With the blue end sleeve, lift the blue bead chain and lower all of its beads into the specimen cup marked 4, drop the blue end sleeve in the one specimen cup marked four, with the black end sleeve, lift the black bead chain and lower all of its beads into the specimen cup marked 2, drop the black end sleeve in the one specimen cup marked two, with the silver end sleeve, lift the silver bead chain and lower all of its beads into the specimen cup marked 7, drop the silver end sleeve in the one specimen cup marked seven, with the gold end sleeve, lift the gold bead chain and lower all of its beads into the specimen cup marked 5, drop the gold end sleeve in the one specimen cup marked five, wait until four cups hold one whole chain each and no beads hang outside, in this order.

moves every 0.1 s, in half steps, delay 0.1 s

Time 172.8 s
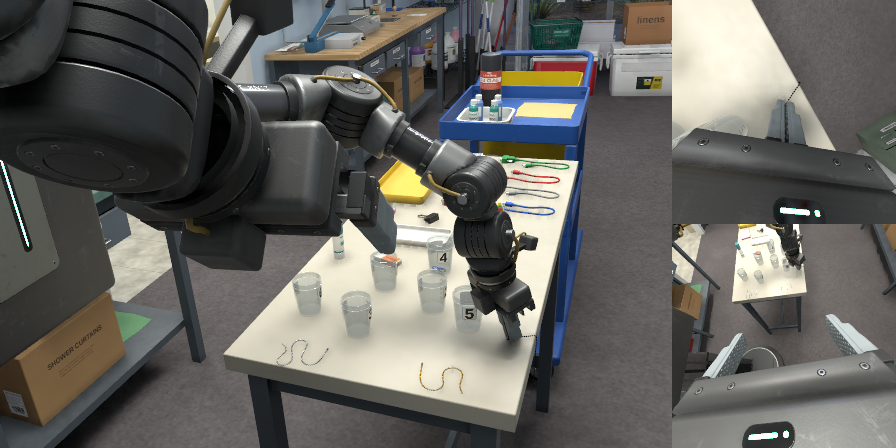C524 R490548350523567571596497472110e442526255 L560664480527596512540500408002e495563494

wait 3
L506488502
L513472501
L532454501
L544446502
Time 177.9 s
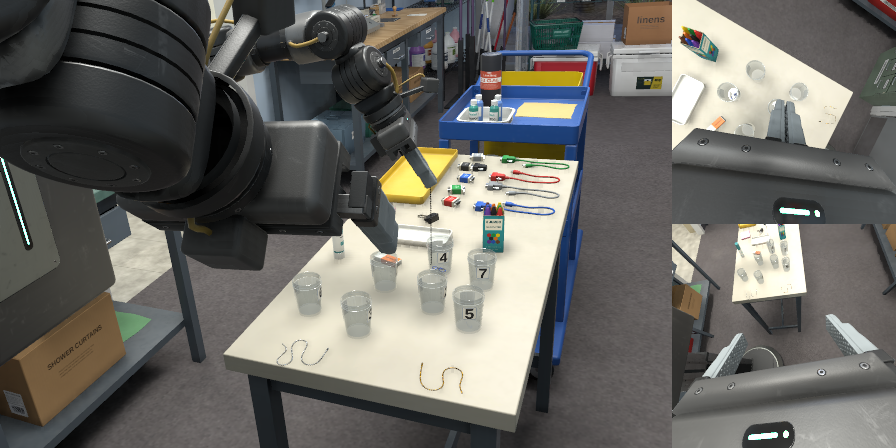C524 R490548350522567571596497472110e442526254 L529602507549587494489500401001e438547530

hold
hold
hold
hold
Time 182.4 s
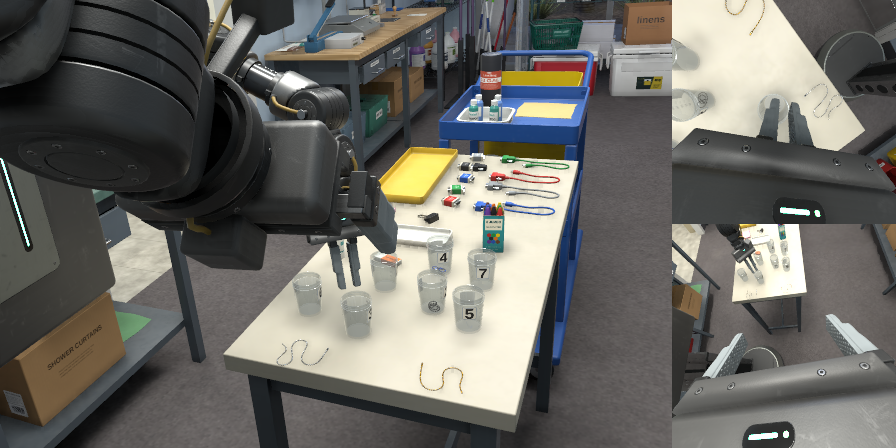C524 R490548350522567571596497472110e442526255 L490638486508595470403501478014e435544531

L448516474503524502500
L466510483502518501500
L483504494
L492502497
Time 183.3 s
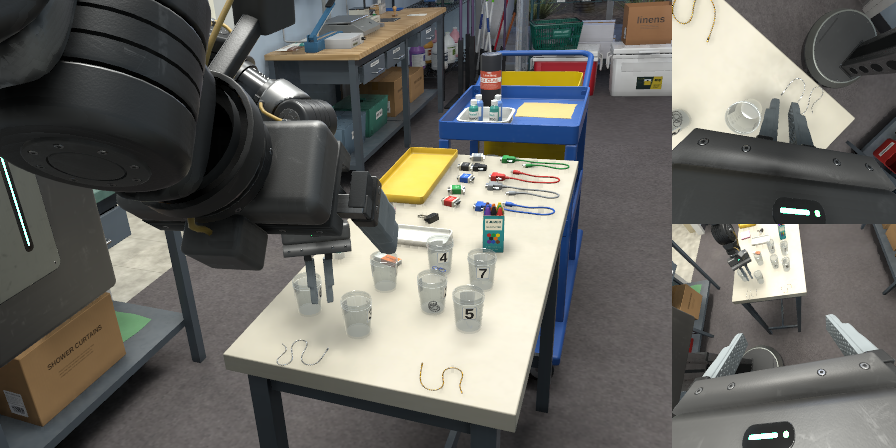C524 R490548350522567571596497472110e442526255 L480641481502596471400500493014e435543531

L499542490e532512494
L497562486504500500500e547510489
L495576482504500500500
L496578483506500499500
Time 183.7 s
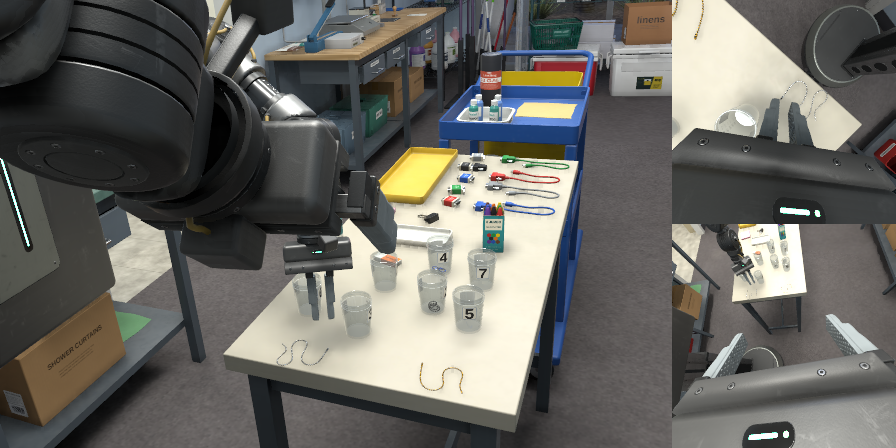C524 R490548350523567571596497472110e442526255 L480650479501596472400499493014e440545530

L496568488e571506481
L497550493
L497530498
L500516500
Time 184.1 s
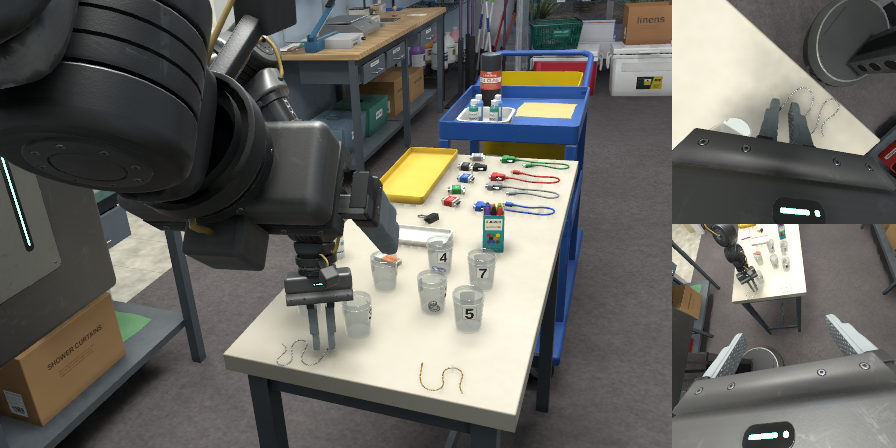C524 R490548350522567571596497472110e442526255 L479662477502597474400500493014e453547527

L500508500
hold
hold
L500502500500500500486
hold
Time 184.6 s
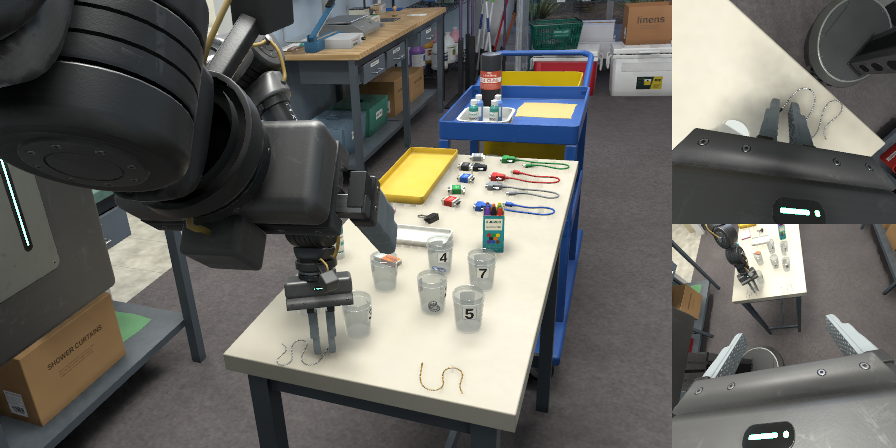C524 R490548350523567571596497472110e442526255 L479664477502597474400500493014e455547526

hold
hold
hold
hold
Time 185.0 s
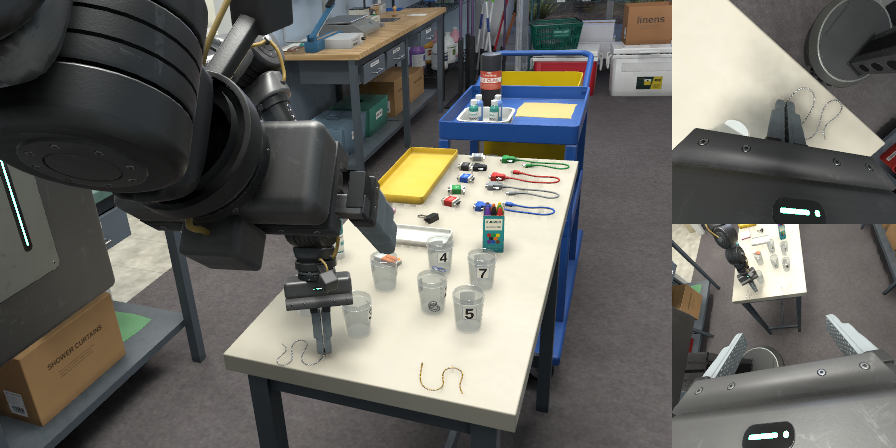C524 R490548350523567571596497472110e442526255 L479664477502597474400500493002e455547526

hold
L500486500
L500466500
L500430500497498501500
L500404500493496500500
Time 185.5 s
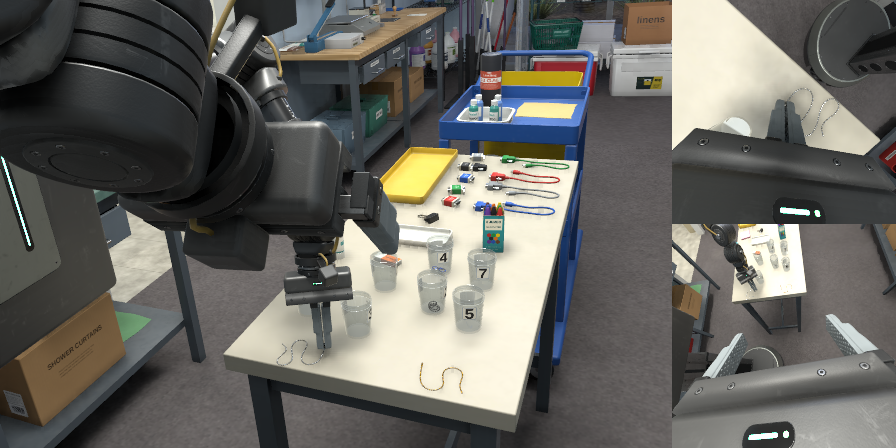C524 R490548350522567571596497472110e442526255 L479660477502597474400500493001e452546527

L498384499487494499500
L498378499484492499500
L500374500481490500500
L500376500479488499500
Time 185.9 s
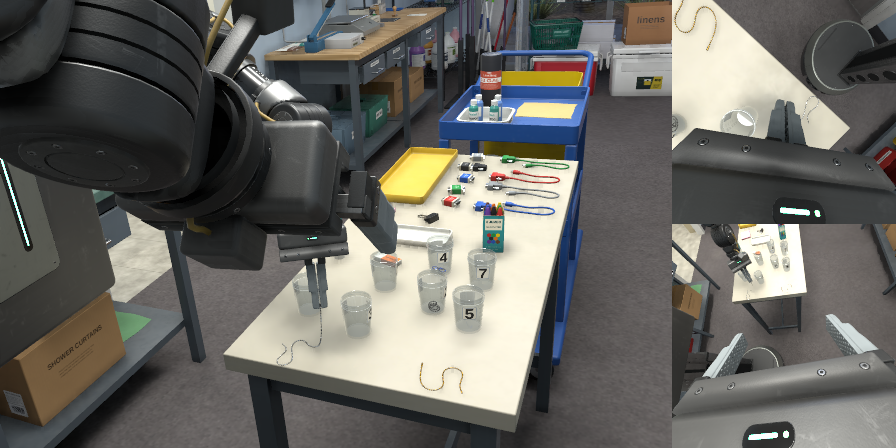C524 R490548350522567571596497472110e442526255 L479638477504594466401501489001e436541531

L500376500479488499500
L501374498481490497500
L501376498481490497500e430480498
L498382499481490497500e438484494
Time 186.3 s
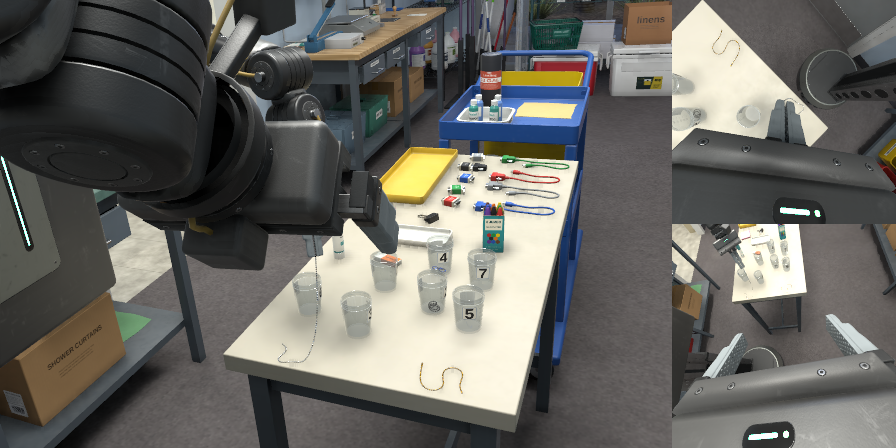C524 R490548350522567571596497472110e442526255 L480615477509589456402501481001e420534532

L498402499482492498500e452486493
L500426500487494499500e468488494
L501446498491496499500e478492498
L501454498492496497500e482496495
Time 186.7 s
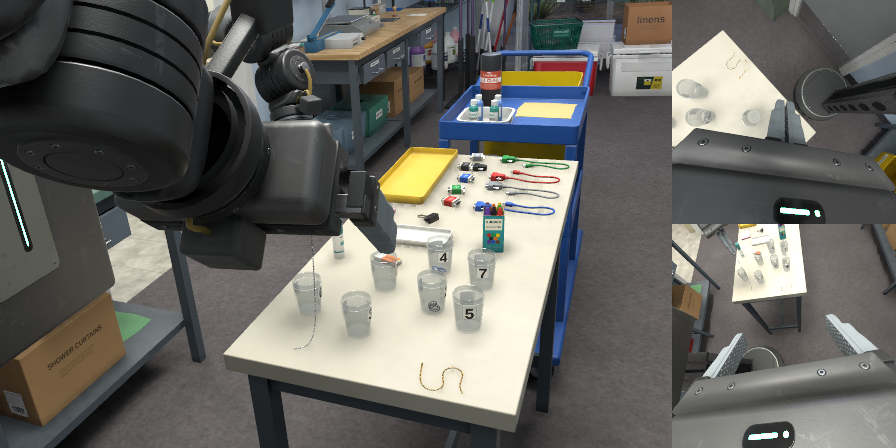C524 R490548350523567571596497472110e442526255 L479598477513584448403500476001e410532531

L501450498491496499500e479494499
L502436501489494498500e476492497
L507412504488490497500e475488494
L514394509484486495500e474488493
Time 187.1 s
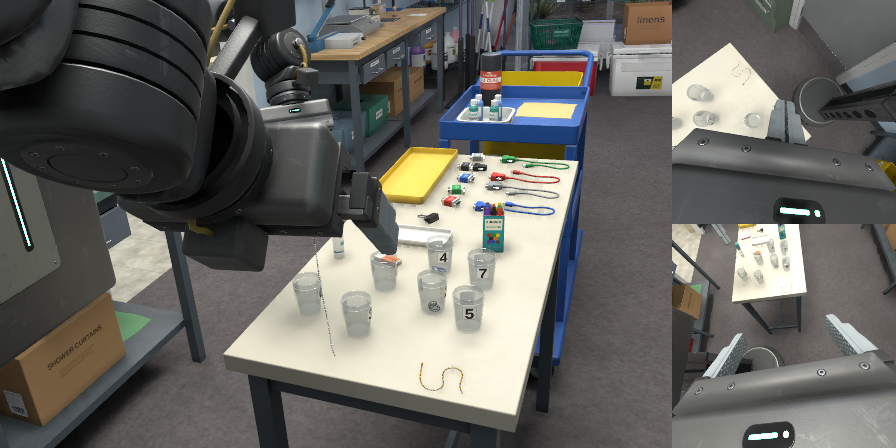C524 R490548350522567571596497472110e442526255 L480587477516581444404500473001e407530530

L525398516483484494500
L535416520484482495500
L550448529489480495500
L560476536492478497500
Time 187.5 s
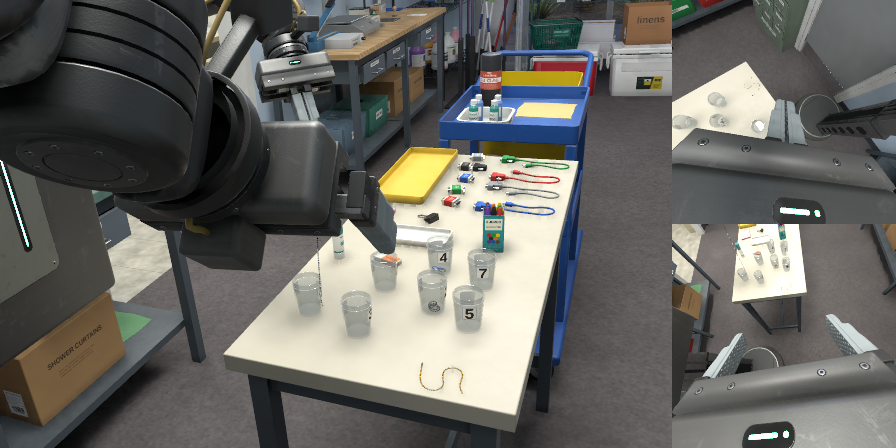C524 R490548350523567571596497472110e442526255 L484569480525575438407500462001e403528529

L574494544496476500500
L582500550497472498500
L592500556498468496500
L600500559498466496500e552512507
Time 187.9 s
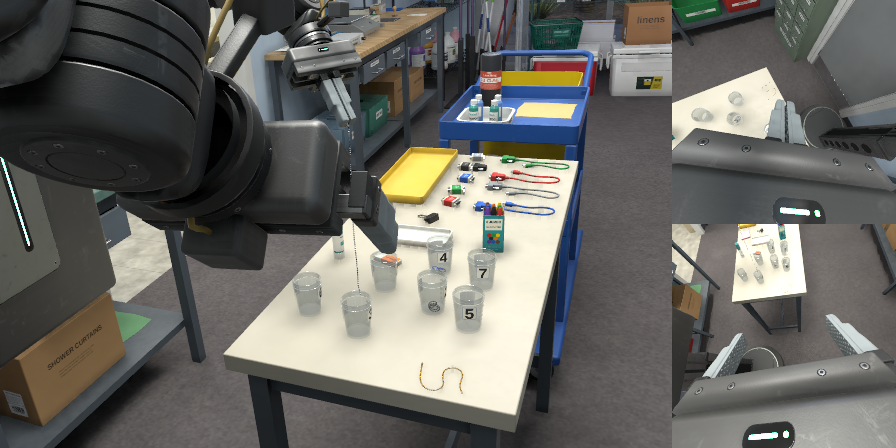C524 R490548350523567571596497472110e442526255 L498568489536572441415499448001e409528530

L602500563498466496500e558512506
L602500563498466496500e559512504
L604502564498464496500
L604500564498464496500
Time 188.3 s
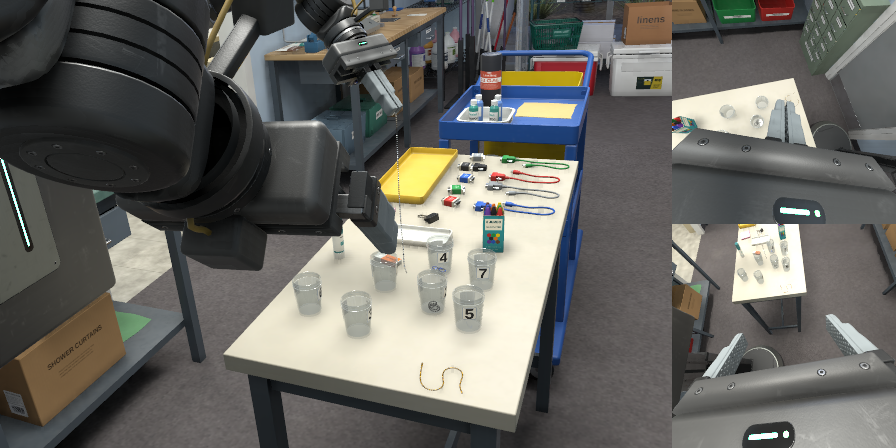C524 R490548350523567571596497472110e442526255 L517567501549570448428499431001e419530531

L604500564499464494500
L601498561499466494500
L594500557499468494500
L587500553499470494500
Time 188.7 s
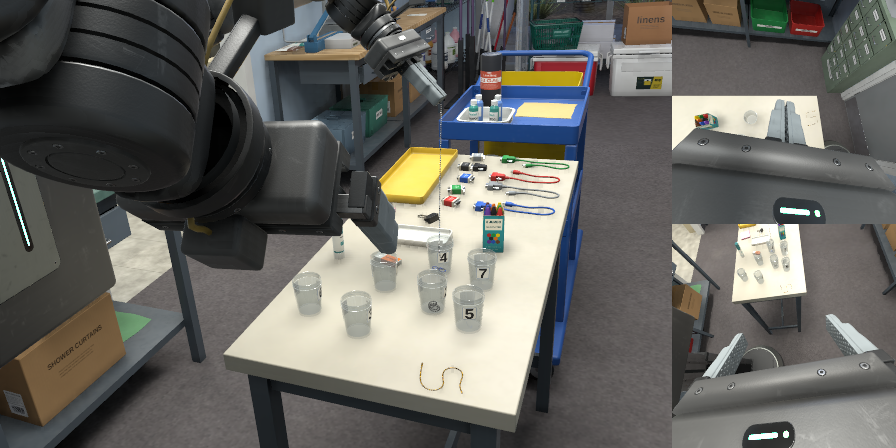C524 R490548350523567571596497472110e442526255 L536567512561568459444499417001e431531531

L575500545499474497500
L564498538499478497500
L551498532499482497500
L539500525500484496500
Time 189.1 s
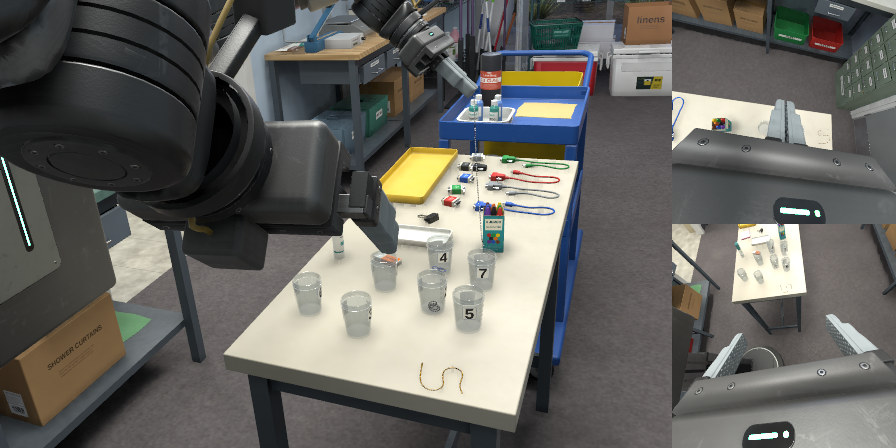C524 R490548350523567571596497472110e442526255 L550568521568566468458499409001e442532529

L525498516
L517498511501494498500
hold
hold
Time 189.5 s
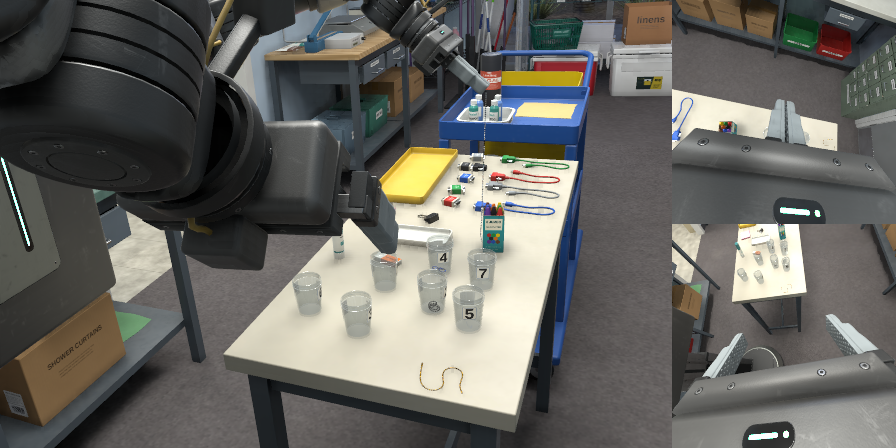C524 R490548350523567571596497472110e442526255 L555567524571565472464500407001e446533528

hold
hold
hold
hold
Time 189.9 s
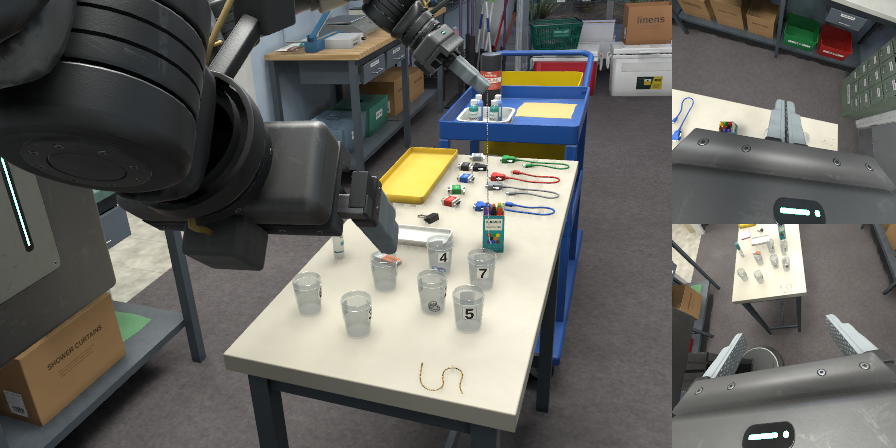C524 R490548350522567571596497472110e442526255 L555568524571565473464500407001e446533528

hold
hold
hold
hold
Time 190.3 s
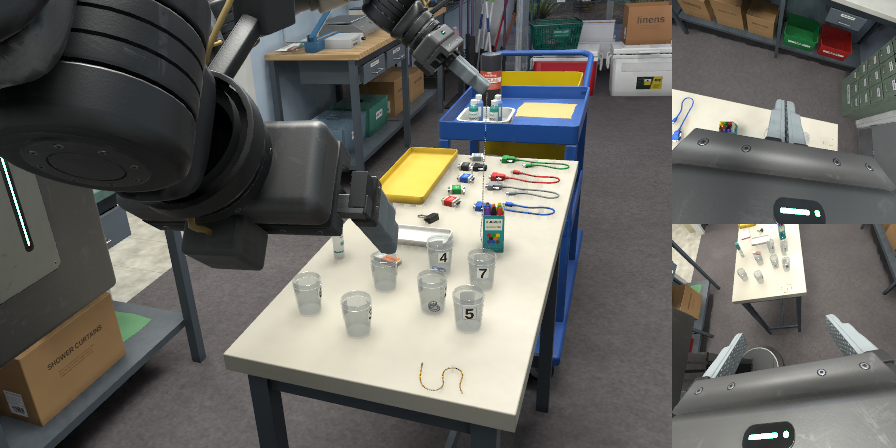C524 R490548350522567571596497472110e442526255 L555568524571565473464500407001e446533528

hold
hold
hold
hold
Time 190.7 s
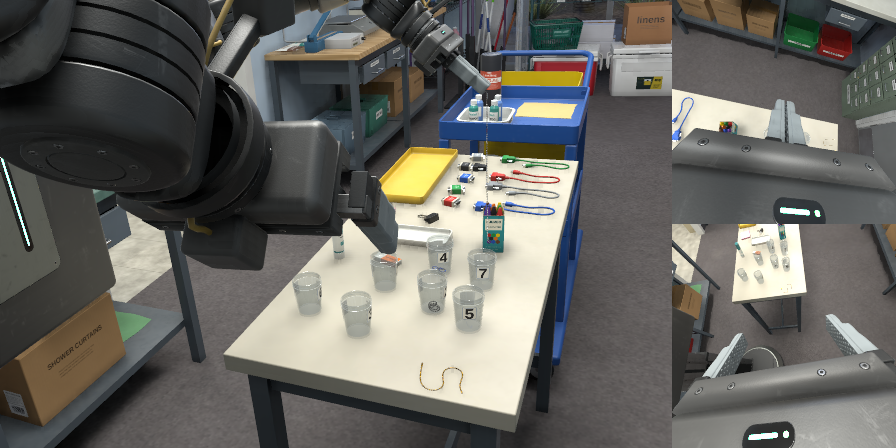C524 R490548350522567571596497472110e442526255 L555568524571565473464500407001e446533528

hold
hold
hold
hold
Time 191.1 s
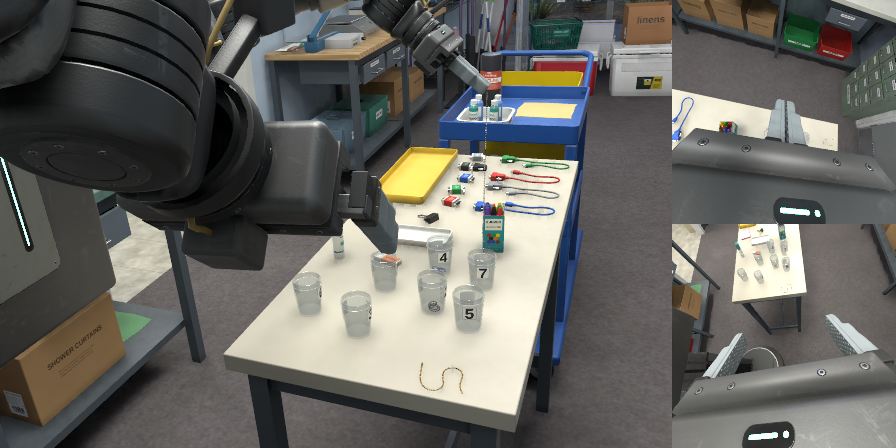C524 R490548350522567571596497472110e442526255 L555568524571565473464500407001e446533528

hold
hold
hold
hold
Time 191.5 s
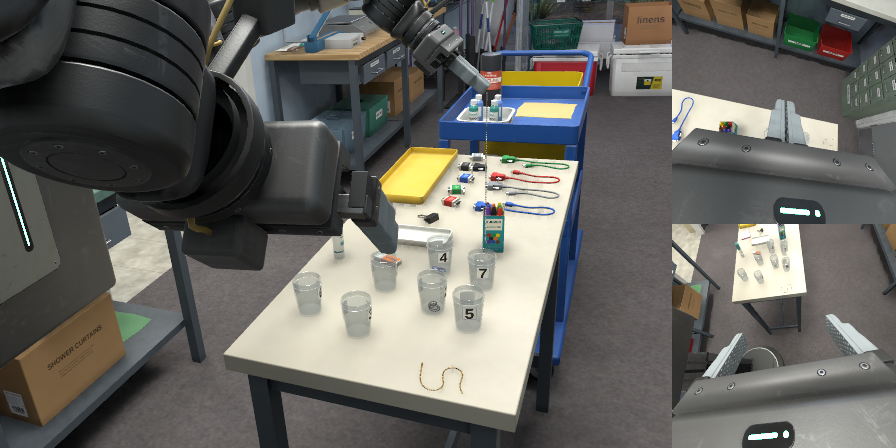C524 R490548350522567571596497472110e442526255 L555568524571565473464500407001e446533528

hold
hold
hold
hold
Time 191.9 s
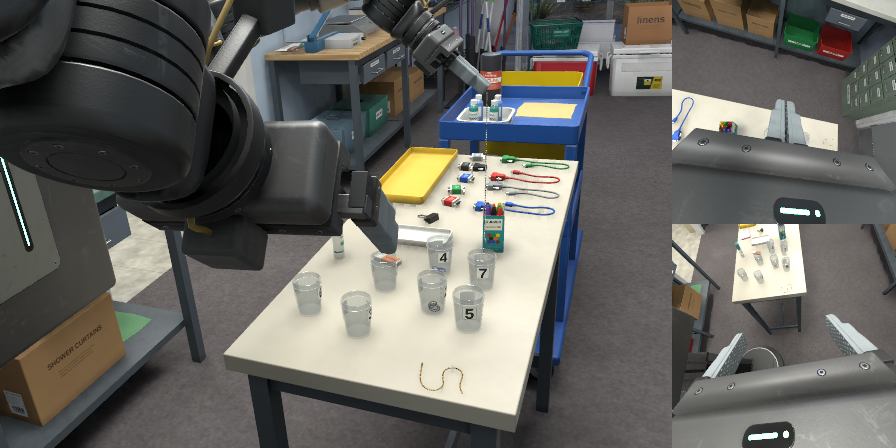C524 R490548350522567571596497472110e442526255 L555568524571565473464500407001e446533528

hold
hold
hold
hold
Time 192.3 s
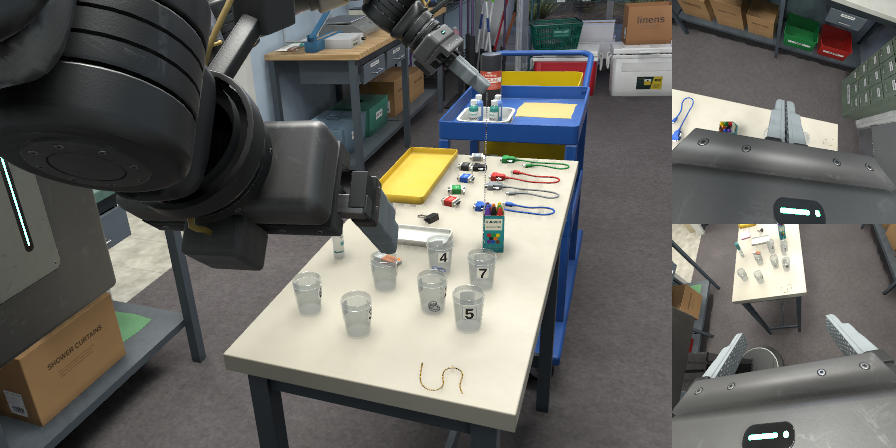C524 R490548350522567571596497472110e442526255 L555568524571565473464500407001e446533528

hold
hold
hold
hold
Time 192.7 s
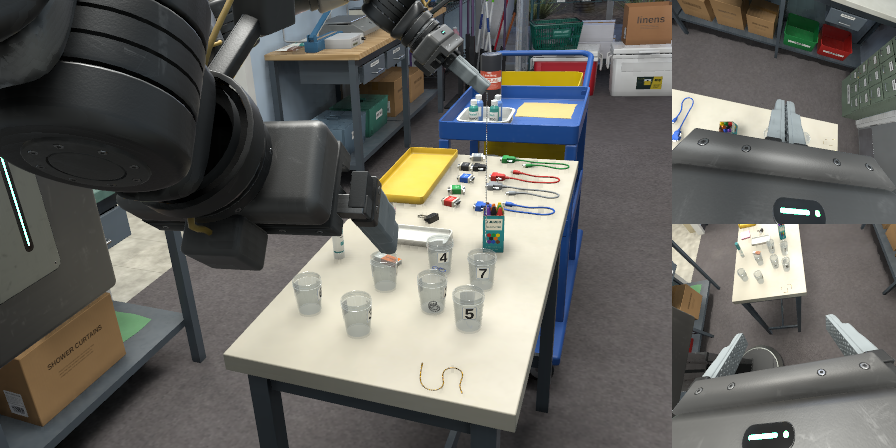C524 R490548350522567571596497472110e442526255 L555568524571565473464500407001e446533528

hold
hold
hold
hold
